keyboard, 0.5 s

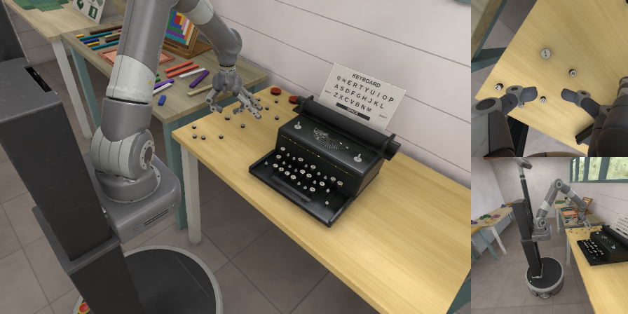R 4 709 1050, 4 100 -1, 99 -5 -15, 41, tips 0 -33 158, 30 125 157, 0 31 160, -30 125 157. Base. Camera 784, 3 67 74, 100 -5 0

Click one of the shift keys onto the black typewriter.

> d2 f34 w52 e14
